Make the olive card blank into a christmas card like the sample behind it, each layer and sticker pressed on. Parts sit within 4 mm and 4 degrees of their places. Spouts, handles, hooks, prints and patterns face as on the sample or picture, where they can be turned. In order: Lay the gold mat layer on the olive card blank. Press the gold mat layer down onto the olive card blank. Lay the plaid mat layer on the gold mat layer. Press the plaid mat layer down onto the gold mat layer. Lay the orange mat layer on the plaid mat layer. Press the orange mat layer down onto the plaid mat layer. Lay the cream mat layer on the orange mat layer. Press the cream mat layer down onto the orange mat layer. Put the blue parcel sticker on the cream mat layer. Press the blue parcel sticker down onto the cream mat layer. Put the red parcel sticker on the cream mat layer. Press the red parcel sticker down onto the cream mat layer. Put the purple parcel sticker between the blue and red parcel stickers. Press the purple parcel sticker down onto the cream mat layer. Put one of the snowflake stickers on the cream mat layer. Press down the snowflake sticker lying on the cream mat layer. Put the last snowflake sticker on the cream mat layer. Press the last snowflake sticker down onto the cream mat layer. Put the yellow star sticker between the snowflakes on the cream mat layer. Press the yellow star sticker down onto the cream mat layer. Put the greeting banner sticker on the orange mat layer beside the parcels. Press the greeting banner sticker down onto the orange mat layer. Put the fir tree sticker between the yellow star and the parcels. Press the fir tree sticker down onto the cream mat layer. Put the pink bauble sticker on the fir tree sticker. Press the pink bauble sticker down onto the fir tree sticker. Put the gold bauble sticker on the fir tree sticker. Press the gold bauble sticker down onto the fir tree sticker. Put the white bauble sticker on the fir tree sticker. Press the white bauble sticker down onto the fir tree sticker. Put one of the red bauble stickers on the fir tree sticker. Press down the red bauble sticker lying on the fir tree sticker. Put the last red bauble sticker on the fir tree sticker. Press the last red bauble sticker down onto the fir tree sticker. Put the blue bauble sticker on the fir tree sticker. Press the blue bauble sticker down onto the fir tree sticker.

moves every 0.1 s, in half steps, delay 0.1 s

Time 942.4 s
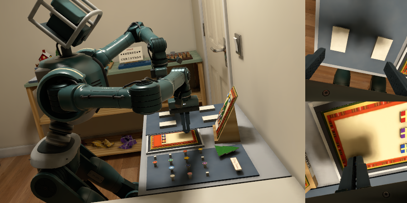C517 R514628550500600500400500501003e484569481 L498605602500600500499500400110e476541673

R500510500
R500508500
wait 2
R500502500
R500494500
R500482500
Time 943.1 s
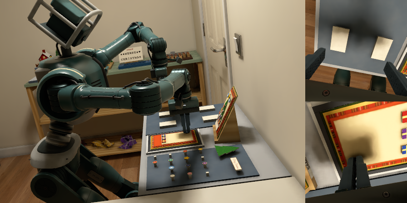C517 R514629550500600500400500501003e484570481 L498605602500600500499500400110e476541673

R499472494500500500526
R492476471
R486488445
R478496418
R471496401
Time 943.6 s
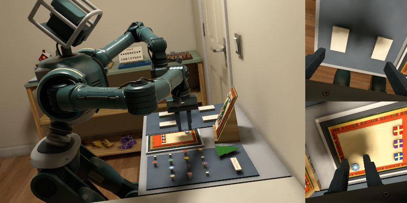C517 R511624540500600500400500501029e479568472 L498605602500600500499500400110e476541674

R468496392
R467498390
R467498390500500500500
R470498391
R470498391
